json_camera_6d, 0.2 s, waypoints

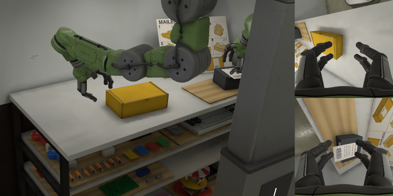R 392 -151 1862, -25 63 73, -34 -77 54, 59, tips 19 -38 147, 18 38 146, -18 38 146, -18 -37 146. L -181 -29 1516, 38 65 66, -74 64 -20, 59, tips 19 38 146, 18 -38 146, -18 -38 146, -18 38 146. Base. Camera 826, 8 -89 -45
{"right": {"position": [0.392, -0.151, 1.862], "rotation": [-0.906, 0.115, -0.408, -0.342, -0.767, 0.543], "gripper": 0.059, "thumb": [0.019, -0.038, 0.147], "index": [0.018, 0.038, 0.146], "middle": [-0.018, 0.038, 0.146], "ring": [-0.018, -0.037, 0.146]}, "left": {"position": [-0.181, -0.029, 1.516], "rotation": [0.546, 0.414, -0.729, -0.744, 0.639, -0.195], "gripper": 0.059, "thumb": [0.019, 0.038, 0.146], "index": [0.018, -0.038, 0.146], "middle": [-0.018, -0.038, 0.146], "ring": [-0.018, 0.038, 0.146]}, "base": [0.000, 0.000, 0.000]}

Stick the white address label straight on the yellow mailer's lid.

{"right": {"position": [0.424, -0.150, 1.875], "rotation": [-0.913, 0.118, -0.390, -0.326, -0.787, 0.524], "gripper": 0.060, "thumb": [0.019, -0.038, 0.147], "index": [0.018, 0.038, 0.146], "middle": [-0.018, 0.038, 0.146], "ring": [-0.018, -0.038, 0.146]}, "left": {"position": [-0.180, -0.030, 1.516], "rotation": [0.546, 0.413, -0.729, -0.744, 0.639, -0.196], "gripper": 0.060, "thumb": [0.019, 0.038, 0.146], "index": [0.018, -0.037, 0.146], "middle": [-0.018, -0.038, 0.146], "ring": [-0.018, 0.038, 0.146]}, "base": [0.000, 0.000, 0.000]}
